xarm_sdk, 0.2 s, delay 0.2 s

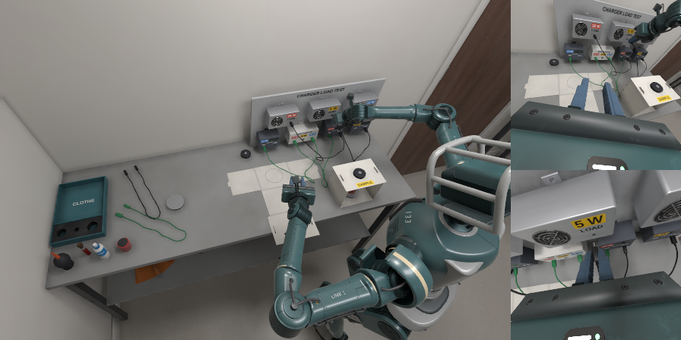R 645 -294 209, 58 -27 -77, -40 -92 1, 11. L 476 148 273, 64 -66 -38, -72 -70 1, 27. Base. Camera 108 694 1139, 46 -41 -79, -64 -77 3
right.set_servo_cartesian([644.9, -294.4, 208.6, 179.3, -40.0, -23.3])
right.set_gripper_position(83)
left.set_servo_cartesian([476.5, 147.9, 273.1, 178.8, -67.8, -44.6])
left.set_gripper_position(208)
base.move(0.0, 0.0, 0.0)

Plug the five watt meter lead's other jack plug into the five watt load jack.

right.set_servo_cartesian([646.6, -296.3, 207.2, 179.3, -39.9, -23.4])
right.set_gripper_position(3)
base.move(0.2, 0.0, 0.0)
